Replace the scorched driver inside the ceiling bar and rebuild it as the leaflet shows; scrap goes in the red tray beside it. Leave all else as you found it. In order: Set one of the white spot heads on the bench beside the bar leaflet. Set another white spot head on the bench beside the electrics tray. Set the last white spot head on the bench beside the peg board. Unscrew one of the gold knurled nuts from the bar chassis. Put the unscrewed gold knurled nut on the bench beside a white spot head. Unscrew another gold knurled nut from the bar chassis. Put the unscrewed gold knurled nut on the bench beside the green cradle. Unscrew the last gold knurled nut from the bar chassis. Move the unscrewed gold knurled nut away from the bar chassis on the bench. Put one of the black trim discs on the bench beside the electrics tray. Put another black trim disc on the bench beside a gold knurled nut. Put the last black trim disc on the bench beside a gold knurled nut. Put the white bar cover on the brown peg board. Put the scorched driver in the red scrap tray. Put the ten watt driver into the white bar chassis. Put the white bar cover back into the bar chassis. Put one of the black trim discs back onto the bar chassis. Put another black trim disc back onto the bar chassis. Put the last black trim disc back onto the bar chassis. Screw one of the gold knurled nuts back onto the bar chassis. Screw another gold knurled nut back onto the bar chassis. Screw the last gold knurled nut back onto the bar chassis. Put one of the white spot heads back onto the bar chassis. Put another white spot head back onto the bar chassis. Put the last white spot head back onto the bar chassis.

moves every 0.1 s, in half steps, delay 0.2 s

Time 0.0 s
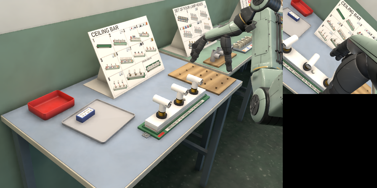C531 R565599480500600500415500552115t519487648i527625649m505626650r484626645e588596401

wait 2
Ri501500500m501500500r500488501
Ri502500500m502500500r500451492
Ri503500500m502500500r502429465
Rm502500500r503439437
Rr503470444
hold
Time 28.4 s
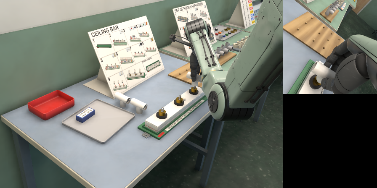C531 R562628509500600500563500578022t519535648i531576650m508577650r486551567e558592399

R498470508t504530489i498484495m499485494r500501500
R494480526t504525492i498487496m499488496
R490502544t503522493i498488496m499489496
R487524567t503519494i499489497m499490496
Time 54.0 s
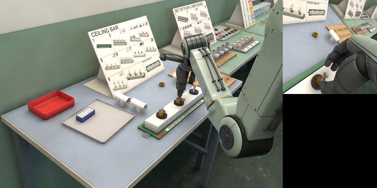C531 R542633485500600501522499597036t520528648i531584650m509584650r486549580e560599374

R501528498
hold
R498502499
hold
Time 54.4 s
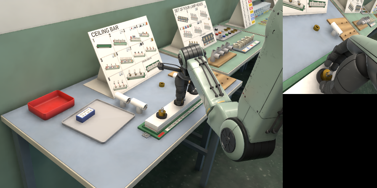C531 R543642484500600500526500597036t520528648i531584650m509584650r486549580e561599371

hold
Rt500502500i500497500m500497500
Rt500504500i500495500m500495500
hold
Rt499504500i500495500m500495500
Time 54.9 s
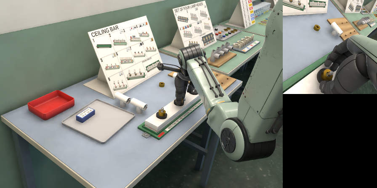C531 R542642484500600500525500597036t520529648i531583650m509584650r486549580e561599371

Rt499503500i500495500m500495500
Rt500503500i500495500m500495500
Rt500503500i500495500m500495500
Rt500499500i500495500m500495500
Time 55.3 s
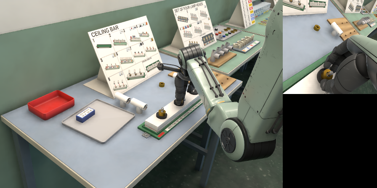C531 R542642484500600500525500597025t519533648i531577650m509577650r486549580e561599371

Ri500495500m499500500
Rt501511497i499495498m499495497r500500499
Rt503527491i498489495m499489494r500500496
Rt503533488i497485493m499485493
R500498500500492500500t502526491i497487495m499488495r500500496
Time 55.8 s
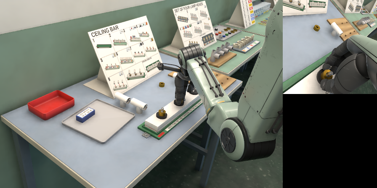C531 R542641484500600500525500597020t519534648i531572650m508573650r486549580e561599371

R501498503500468500500t502525492r500500497
R502498501500450500500r500500497
R502498501500444500500t503530490i498485495m500488495r500501497
R502500501500442500500t503533487i497483493m500486493r500501497
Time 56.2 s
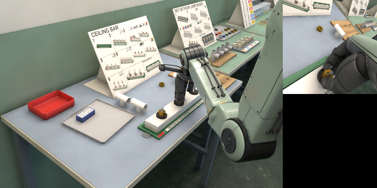C531 R542642484500600500514500599016t520536648i531572649m507572649r486549575e561599371

R502500501499442502500t504536485i497481492m500484492r500501497
R500500500499442502500r500501497
R500498500500446500500r500501497
R500498500500466500500i496482493
